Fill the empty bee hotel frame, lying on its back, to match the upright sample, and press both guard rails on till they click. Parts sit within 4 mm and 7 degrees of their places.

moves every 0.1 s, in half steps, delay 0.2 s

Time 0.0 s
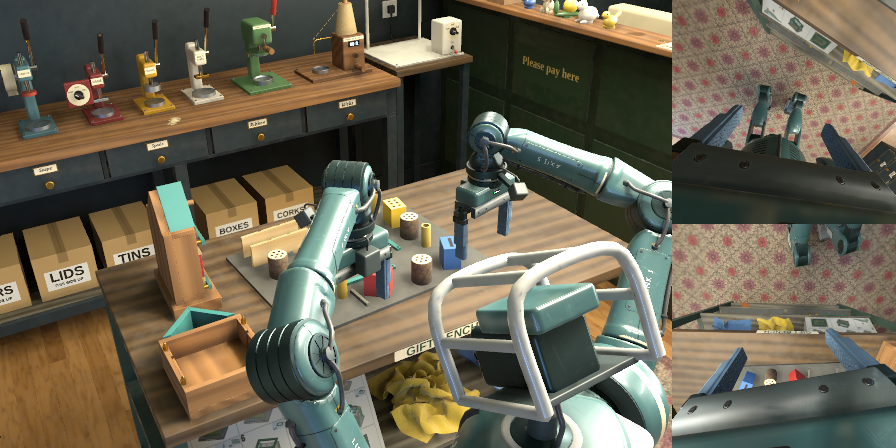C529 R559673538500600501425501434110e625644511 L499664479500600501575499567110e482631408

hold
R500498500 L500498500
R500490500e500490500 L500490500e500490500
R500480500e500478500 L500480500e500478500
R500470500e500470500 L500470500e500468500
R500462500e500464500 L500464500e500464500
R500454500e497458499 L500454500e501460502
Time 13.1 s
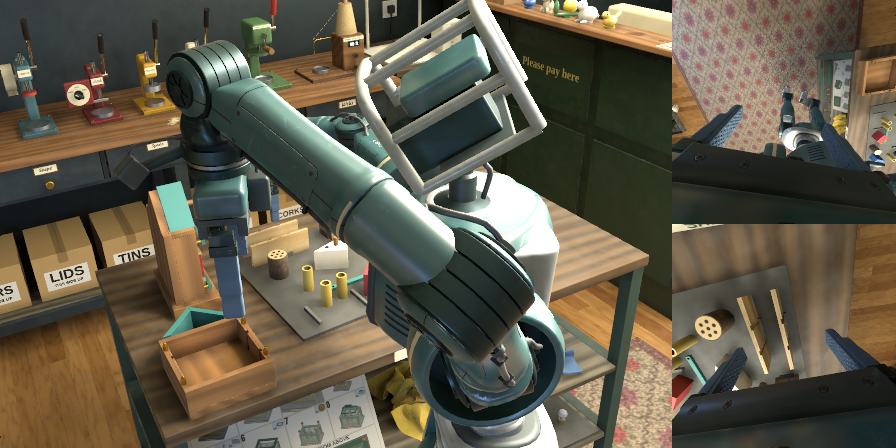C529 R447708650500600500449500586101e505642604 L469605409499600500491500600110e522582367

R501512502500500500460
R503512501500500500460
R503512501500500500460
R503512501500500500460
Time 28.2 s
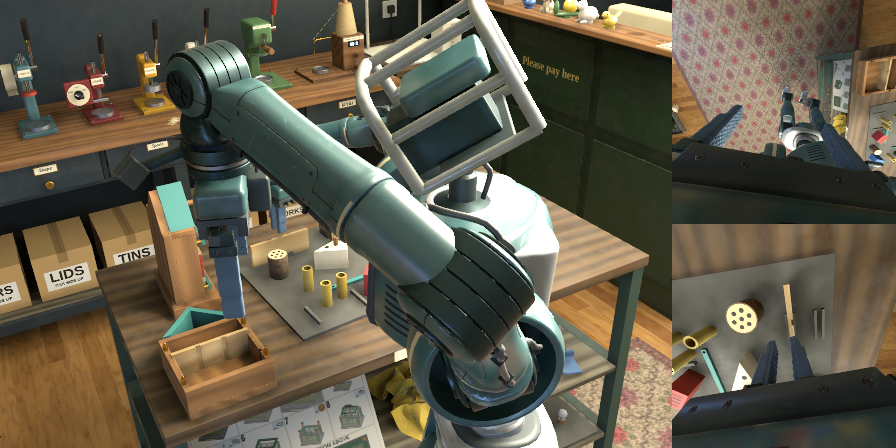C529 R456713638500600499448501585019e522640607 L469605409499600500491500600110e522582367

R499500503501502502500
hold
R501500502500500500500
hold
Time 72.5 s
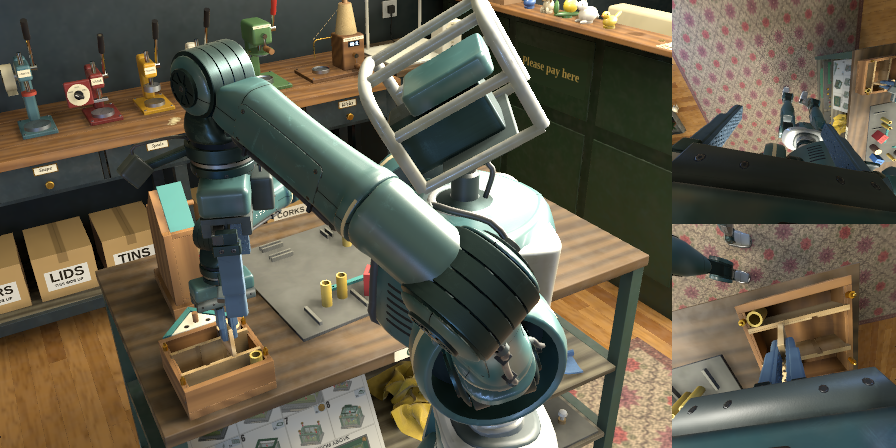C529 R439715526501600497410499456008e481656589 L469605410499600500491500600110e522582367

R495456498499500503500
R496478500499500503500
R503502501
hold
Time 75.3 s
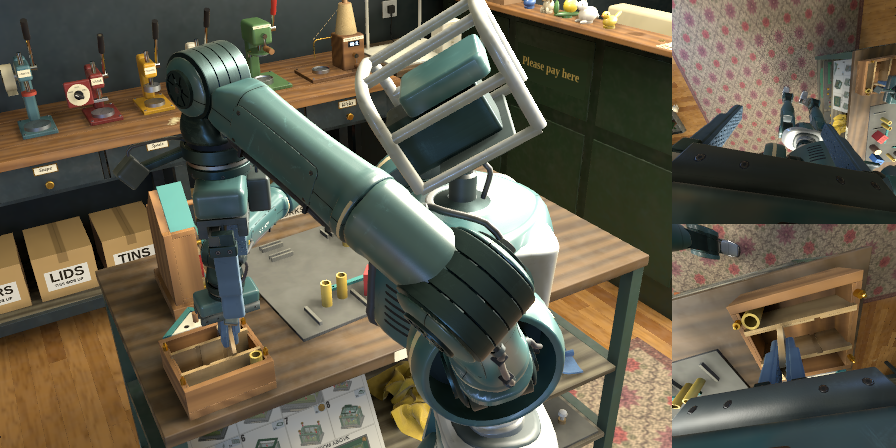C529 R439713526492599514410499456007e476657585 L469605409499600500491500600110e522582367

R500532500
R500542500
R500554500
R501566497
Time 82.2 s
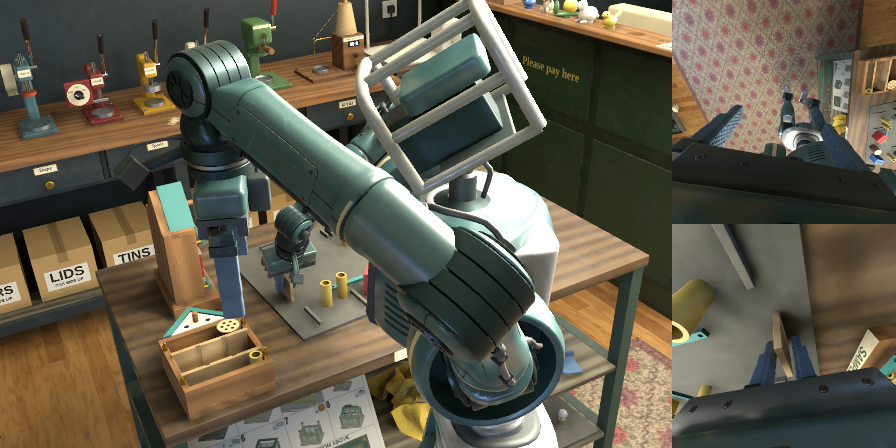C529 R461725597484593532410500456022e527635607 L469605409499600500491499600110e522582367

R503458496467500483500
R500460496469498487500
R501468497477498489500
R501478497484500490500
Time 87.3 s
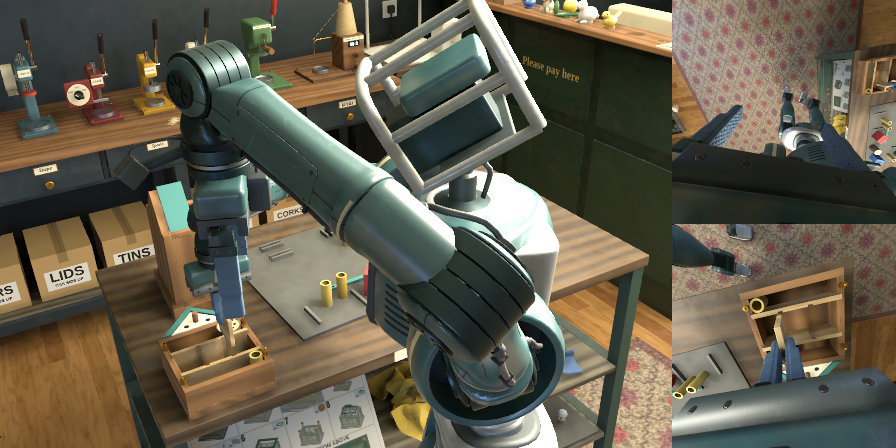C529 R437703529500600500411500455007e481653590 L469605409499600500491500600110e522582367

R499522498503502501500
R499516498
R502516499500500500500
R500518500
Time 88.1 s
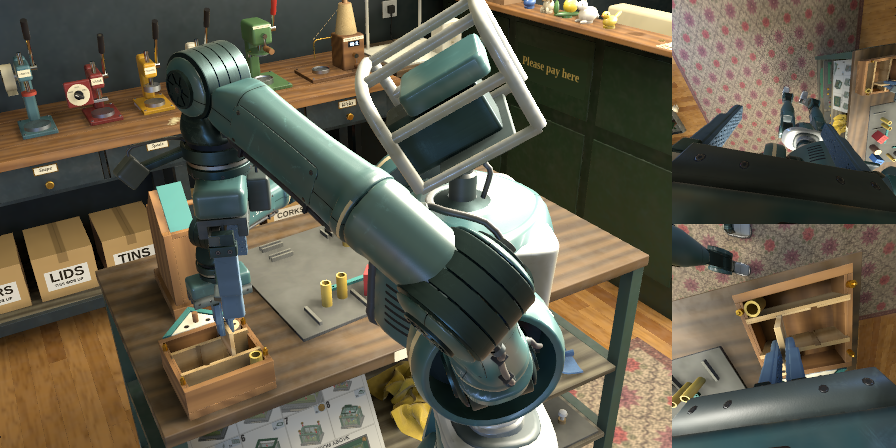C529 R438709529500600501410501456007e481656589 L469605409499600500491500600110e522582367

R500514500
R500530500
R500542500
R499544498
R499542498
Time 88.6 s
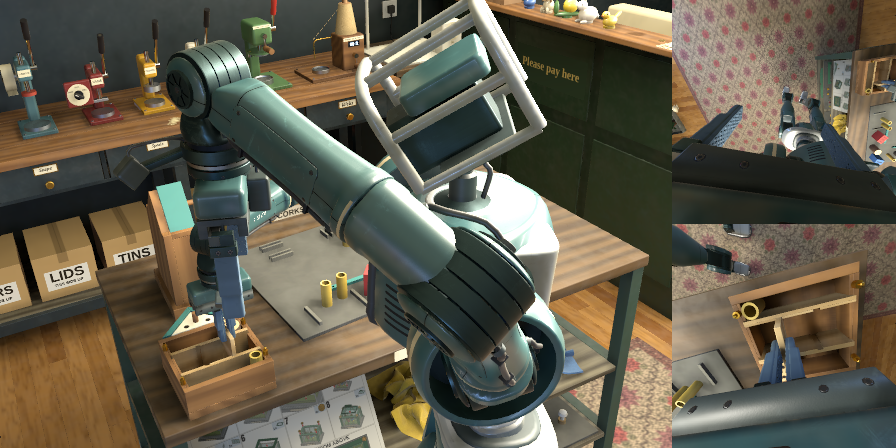C529 R438716529500600501410501456007e481658589 L469605409499600500491500600110e522582367

R500536500
R500520500
R500506500
hold
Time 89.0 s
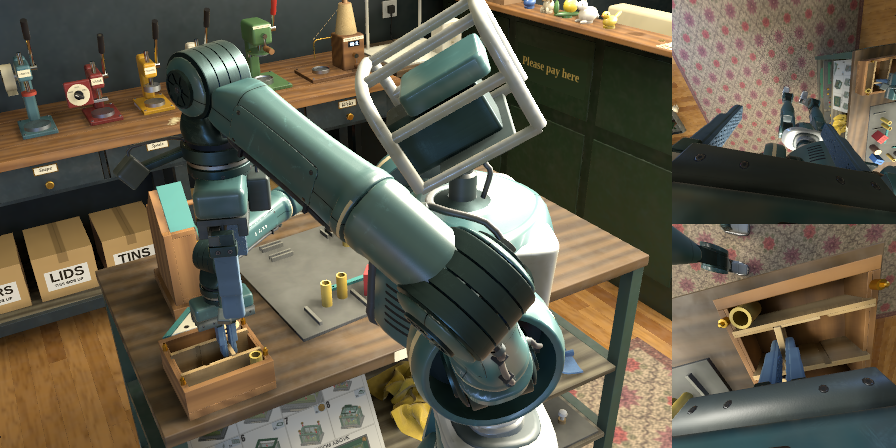C529 R438722529500600501411501455007e482660588 L469605409499600500491500600110e522582367

hold
R500500500500500500510
R500500500500500500508
hold
hold
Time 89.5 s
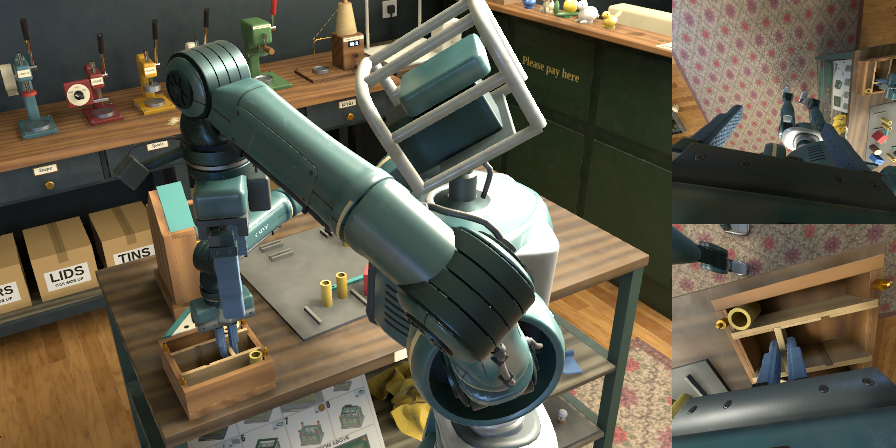C529 R438722529500600501411501455015e482660588 L469605409499600500491500600110e522582367

R500488500
R500468500
R504452507500506500504
R511446521500514500500
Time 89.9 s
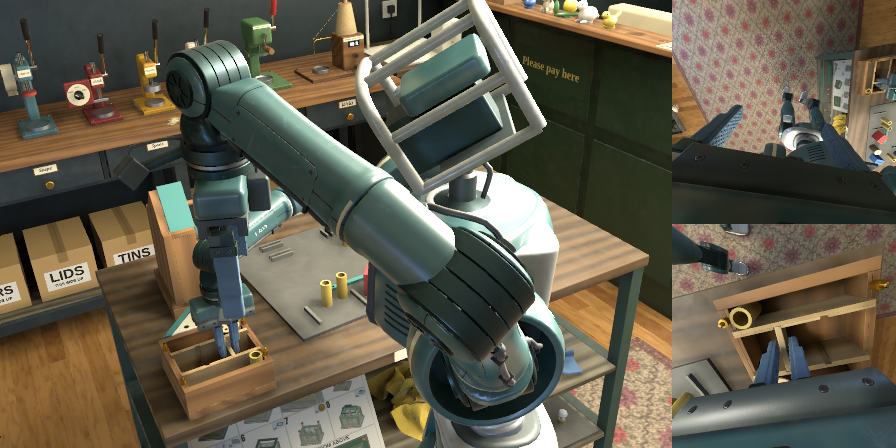C529 R437719529500600501410501455015e481659588 L469605409499600500491500600110e522582367

R516456537500522500500
R521474550500530500500
R525492559499536498500
R525500559499536498500
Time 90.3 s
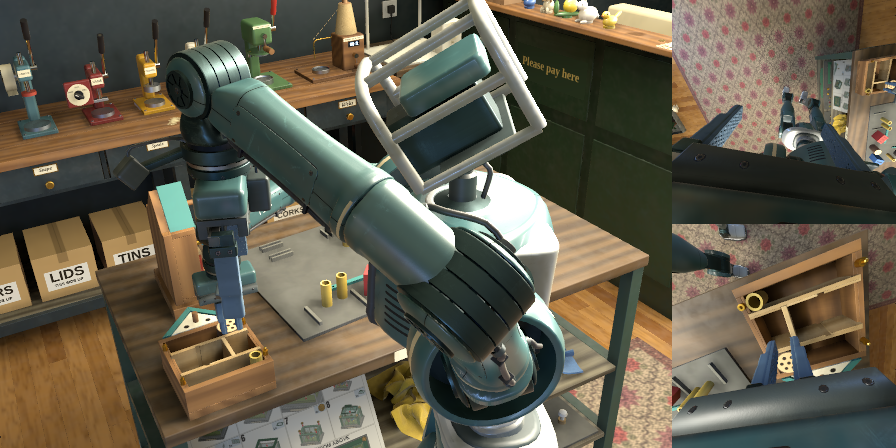C529 R441710536500600501405500470019e487655594 L469605409499600500491499600110e522582367

R525502559500536500500
R523502560500536500500
R523502560500536500500
R524502557499538498500
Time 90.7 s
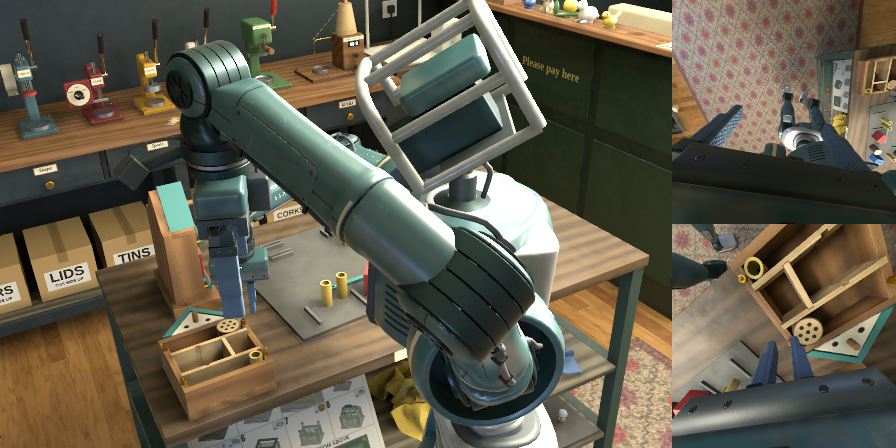C529 R447710551500600501400500501019e499650601 L469605409499600500491499600110e522582367

R524502557499538498500
R523502560500536500500
R523502560500536500500
R525502559500536500500
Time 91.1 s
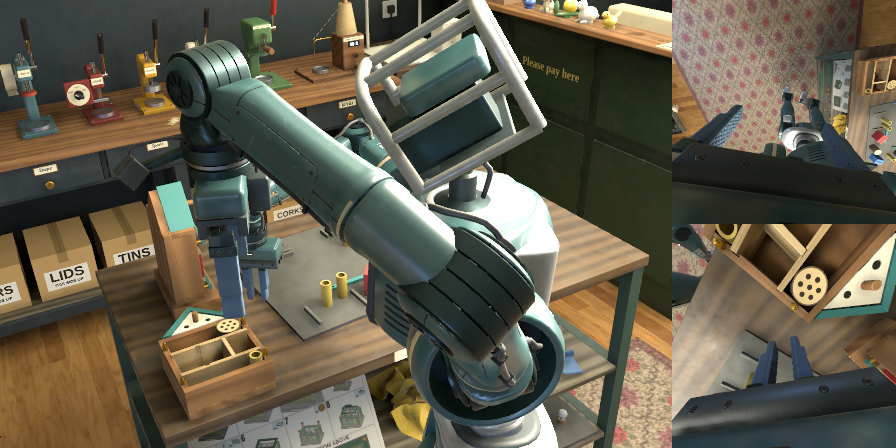C529 R452710564501600500404500529019e511644605 L469605409499600500491499600110e522582367

R523502560500536500500
R523502560500538500500
R525502559500538500500
R525502559500536500500
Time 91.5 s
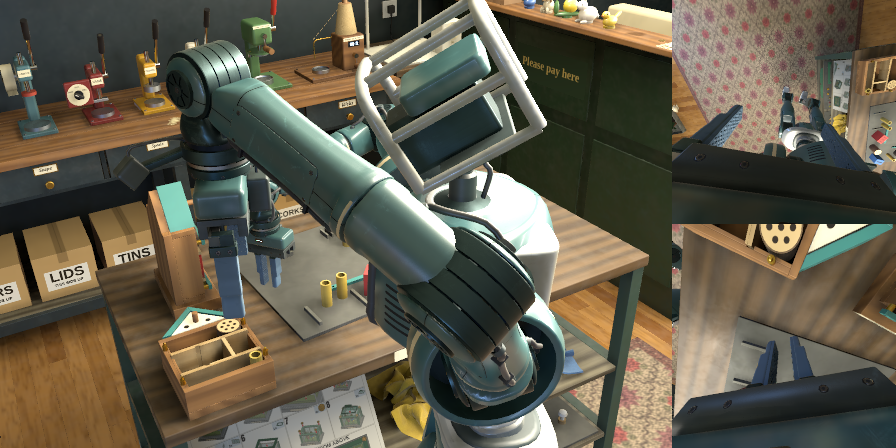C529 R458710577500600500416500554019e522638607 L469605409499600500491499600110e522582367

R523502560499536498500e538484501
R522502558499536498500
R522502558500536500500
R525502559500536500500
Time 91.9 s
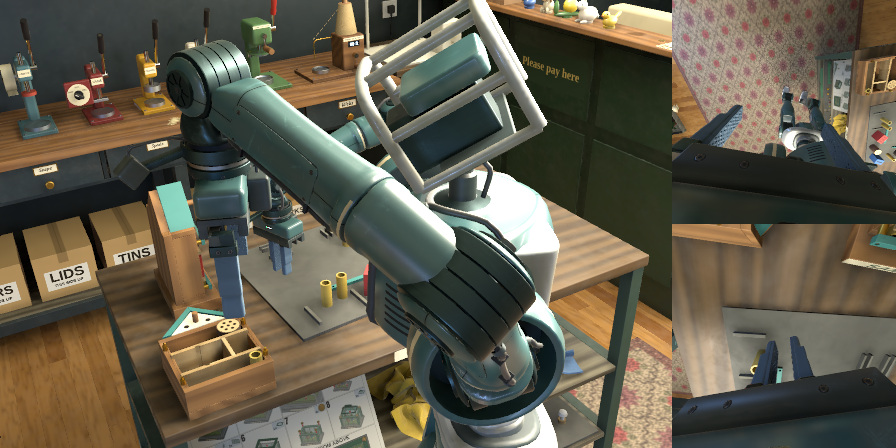C529 R462711589501600500432501573019e531633607 L469605409499600500491499600110e522582366

R525502559500538500500
R523502560500536500500
R523502560500536500500
R523502560502536499500
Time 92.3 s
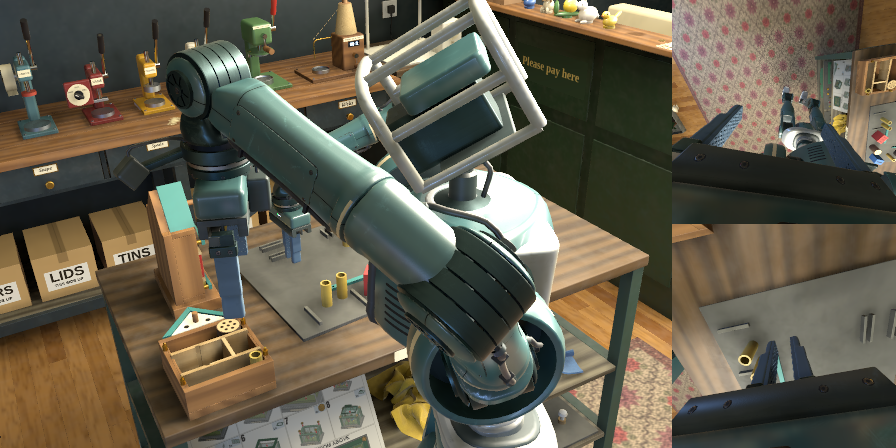C529 R468711602500600499454501589019e537629606 L469605409499600500491499600110e522582366

R525502559502536499500
R523502560500536500500
R523502560500538500500
R523502560500538500500
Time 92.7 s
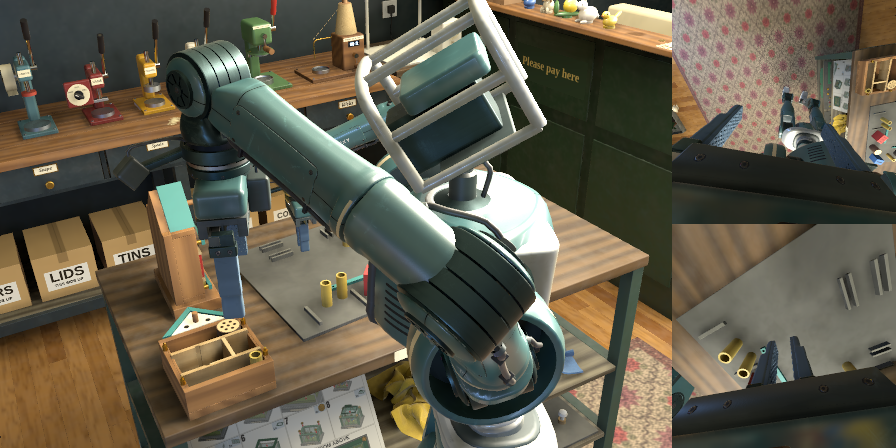C529 R473711615500600500480500598019e541627605 L469605409499600500491499600110e522582366

R523502560500536500500
R523502560500536500500e506504499
R523502560500536500500e506506499
R523500560500536500500
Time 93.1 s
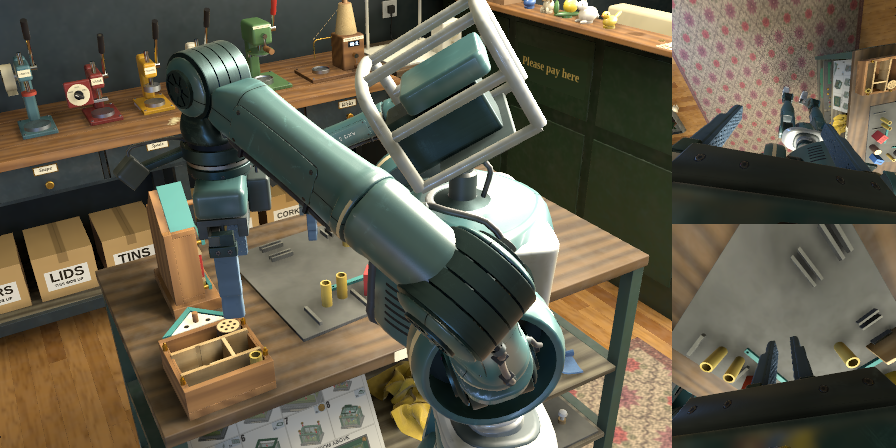C529 R479712628500600500509500600019e543626605 L469605409499600500491499600110e522582366

R523500560500536500500
R523502560500538500500
R522504558502536499500
R523502560502536499500
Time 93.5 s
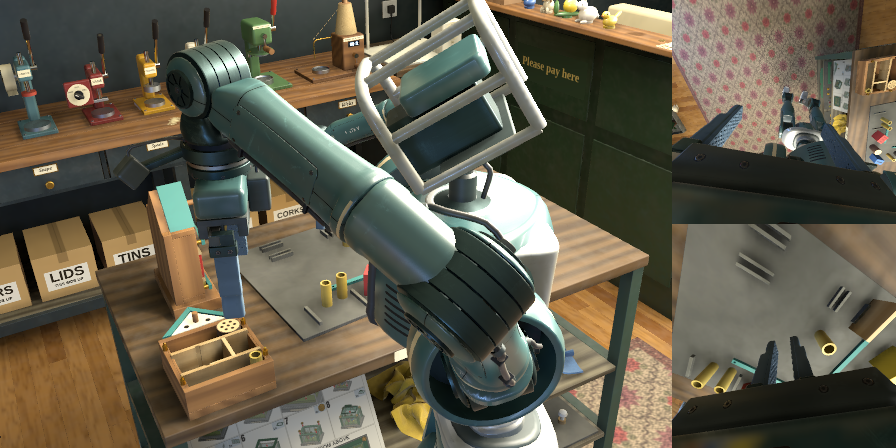C529 R485712643500600500539501592019e542627605 L469605409499600500491500600110e522582367

R523502560500536500500
R525502559500536500500
R523502560499536498500
R523502560499536498500
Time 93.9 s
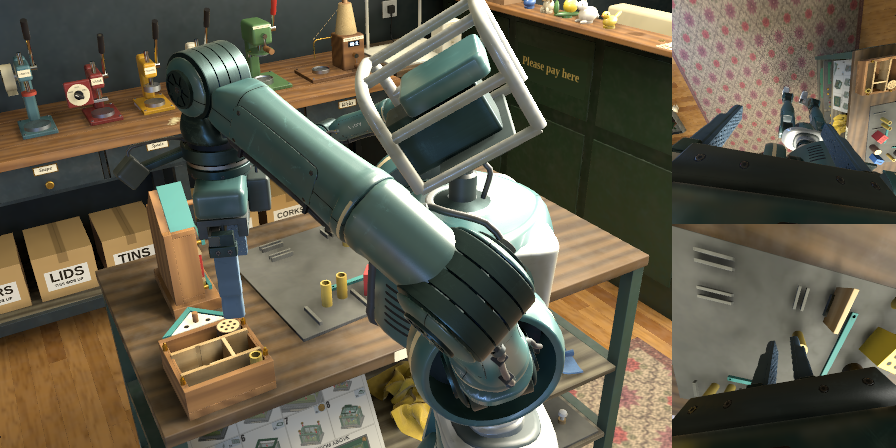C529 R489712654500600500560500580019e539629606 L469605409499600500491499600110e522582367

R523502560502536499500
R523502560502536499500
R520502553500532500500
R514502538500524500500
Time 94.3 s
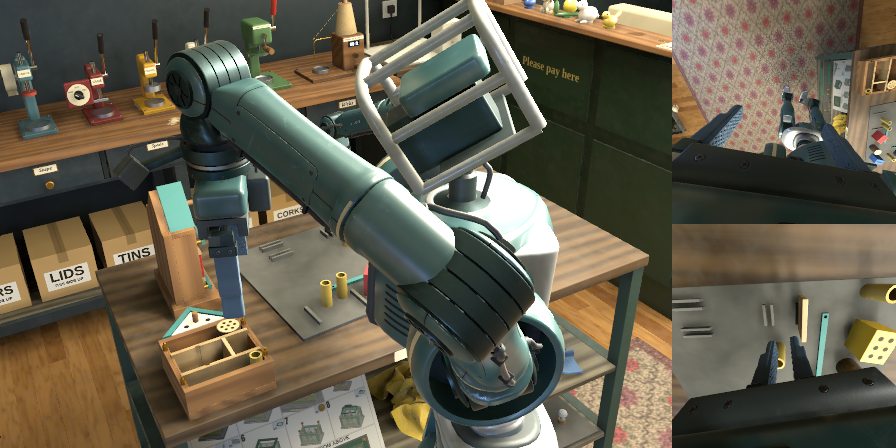C529 R495712667500600500580500560019e532633607 L469605409499600500491499600110e522582367

R507500523502514499500
hold
R501500502
hold
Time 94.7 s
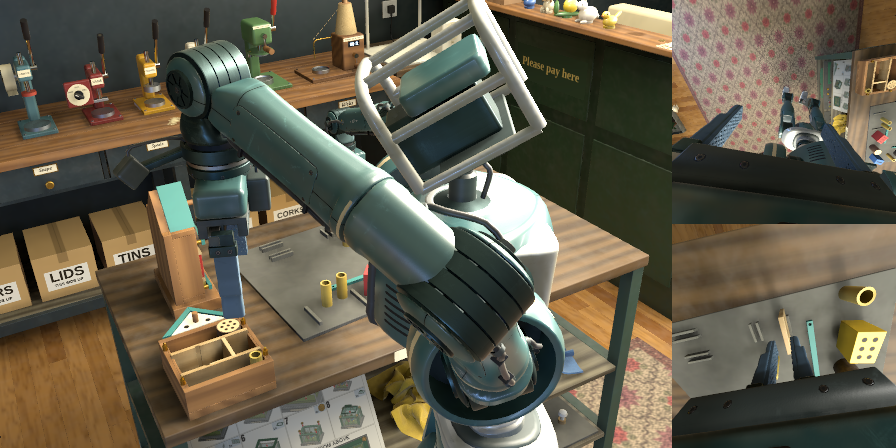C529 R497712672500600500586500550019e527637607 L469605409499600500491499600110e522582367

hold
hold
hold
R501500502
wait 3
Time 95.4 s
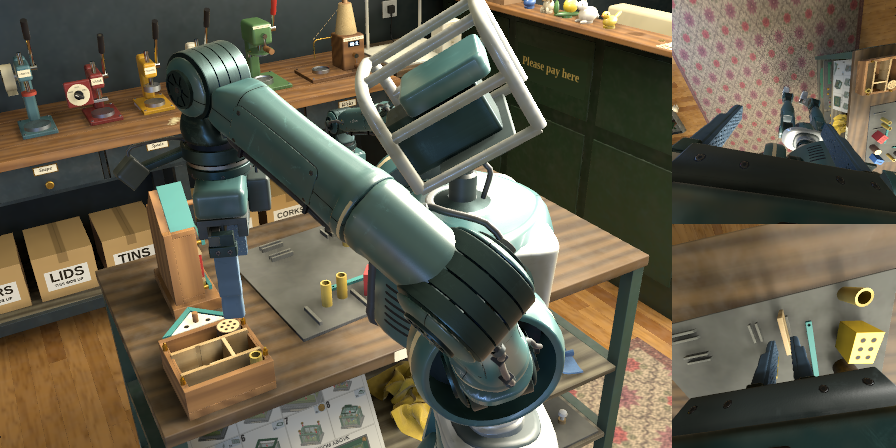C529 R497712673500600500586500551019e527637607 L469605409499600500491500600110e522582367

R504522498502500499500
R504544498
R502550499502500499500
R500544500
R500526500
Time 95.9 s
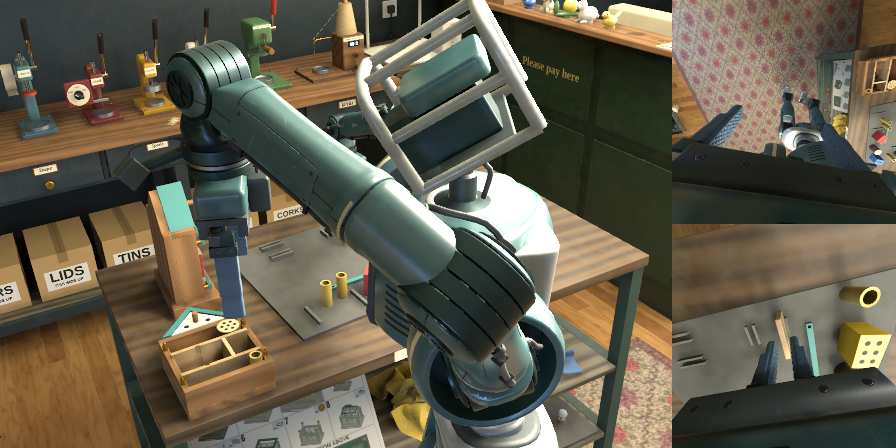C529 R498720673501600501586499551019e525639607 L469605409499600500491500600110e522582367

hold
hold
R500500500500500500481
hold
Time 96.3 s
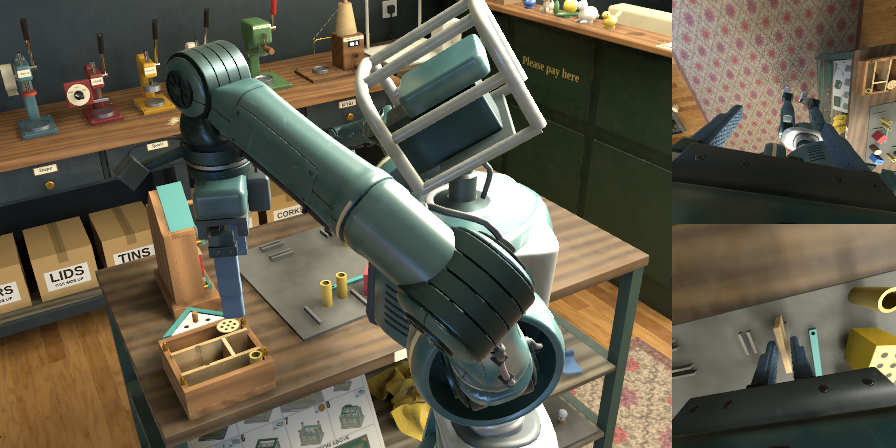C529 R498723673501600502586498551019e523640607 L469605409499600500491499600110e522582367

hold
hold
R501496502
R501478502
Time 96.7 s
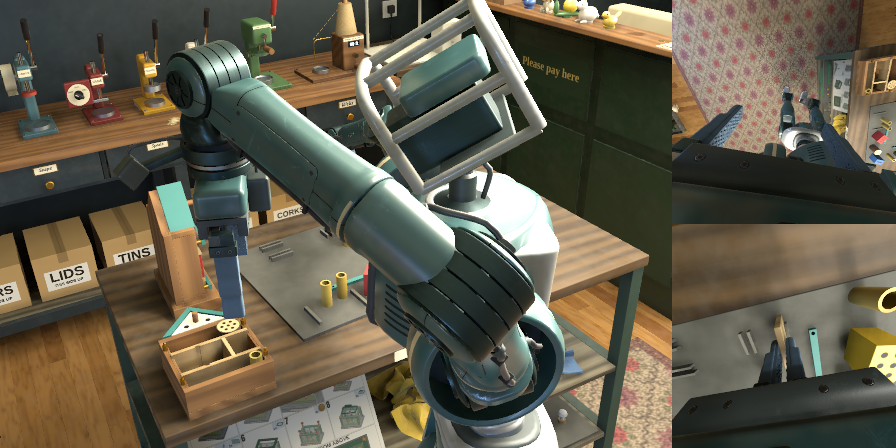C529 R498723673501600501586499551007e523641607 L469605409499600500491500600110e522582367

R502456499
R500438496
R496428487e547472499
R487428470
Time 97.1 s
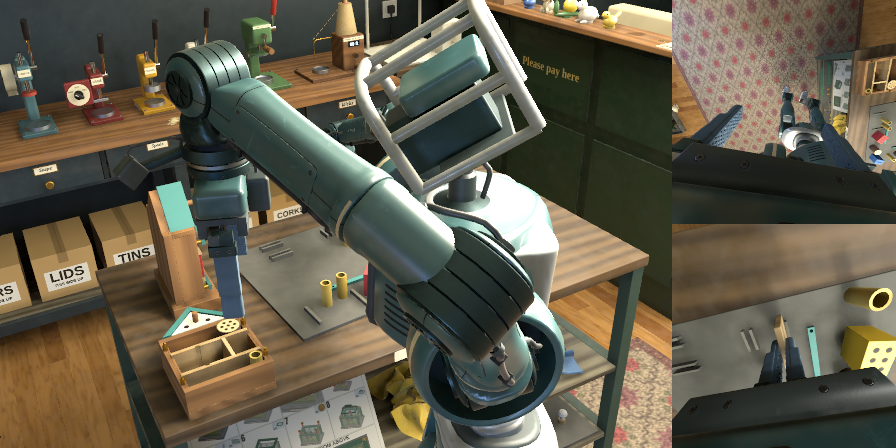C529 R498717673501600502586498551007e528636607 L469605409499600500491500600110e522582367

R479436453
R470456430
R461476412
R456492403
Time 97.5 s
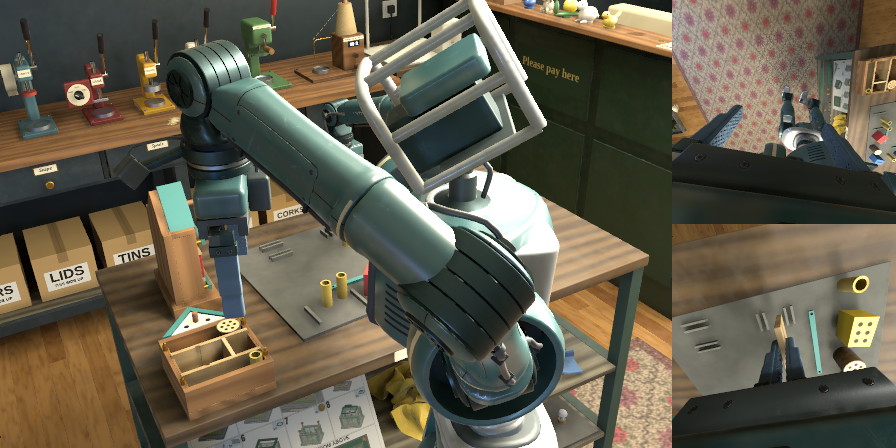C529 R494702665501600502586498550007e539629606 L469605409499600500491500600110e522582367

R455500402498502501500
R455502402
R454502400497502499500e504496498
R454500402e496504502
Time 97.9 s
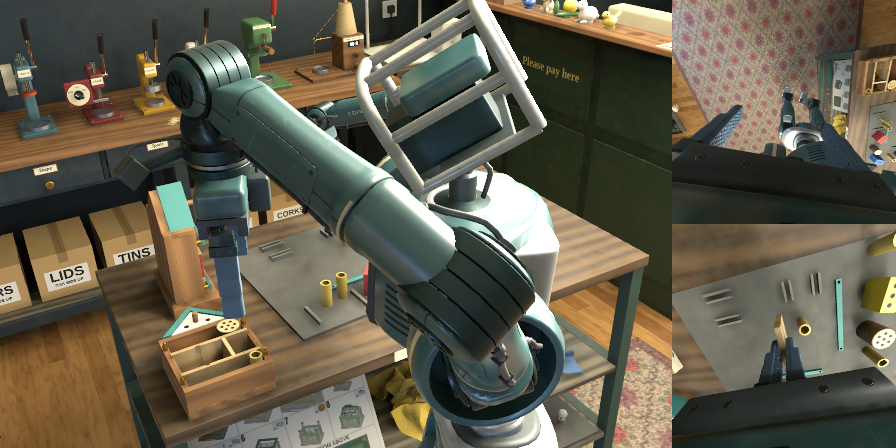C529 R483701641500600502587499550007e544623604 L469605409499600500491500600110e522582367

R454500402
R455502402
R455502402
R455500402498502501500
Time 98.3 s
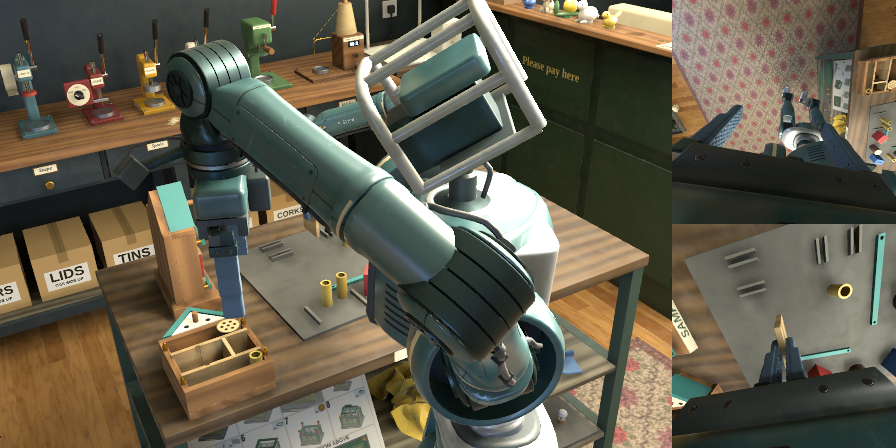C529 R473701620500600502587499549007e542623604 L469605409499600500491500600110e522582367

R454500404
R454502404
R456502403499502498500
R455500402
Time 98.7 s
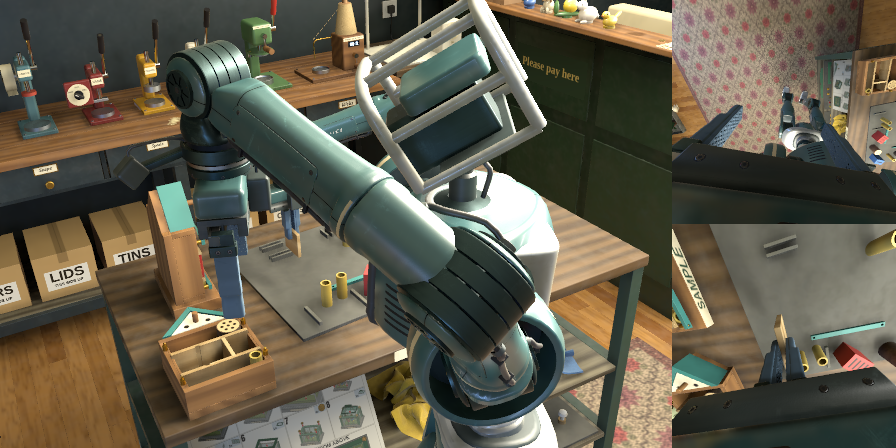C529 R464701601500600501588500548007e534627606 L469605409499600500491500600110e522582367

R454500402
R454500404
R454500404
R454500402
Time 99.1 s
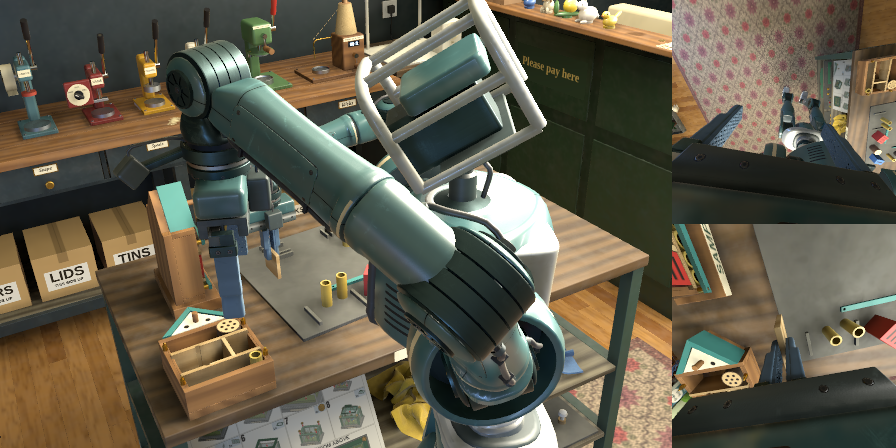C529 R452702577501600501588499547007e520638607 L469605409499600500491500600110e522582367

R454500402e411554475
R454500402500502500500
R454500402501502502500
R454502402
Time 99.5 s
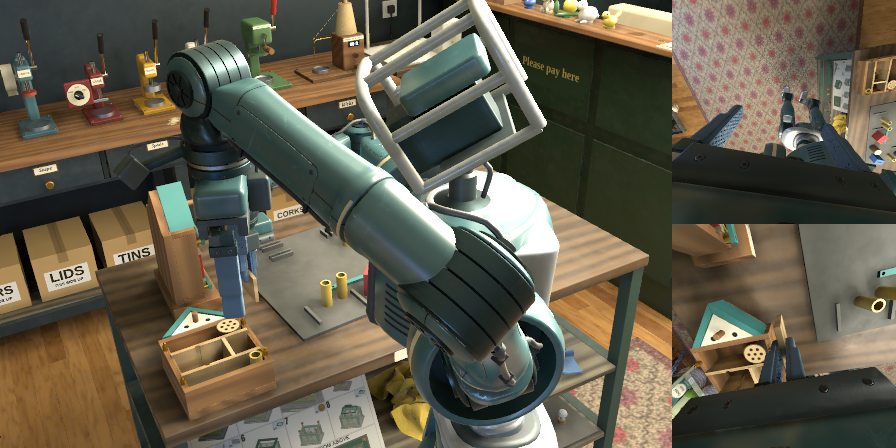C529 R442702556501600500588499547007e501650601 L469605409499600500491500600110e522582367

R454500404
R454500404
R457502410498502501500
R465500426
